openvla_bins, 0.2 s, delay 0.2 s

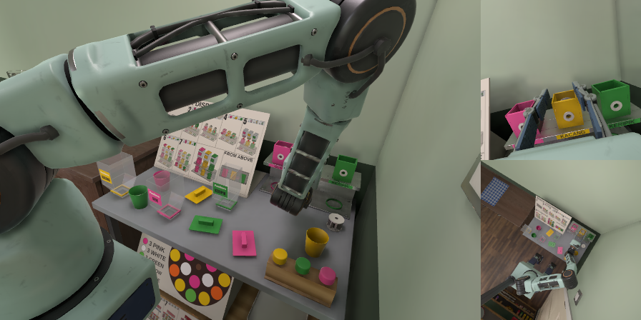R 231 -34 746, 44 -41 80, 90 26 -36, 58. Base. Camera 506, 5 -88 -48

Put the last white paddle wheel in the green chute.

133 136 105 105 134 154 112 128 128 128
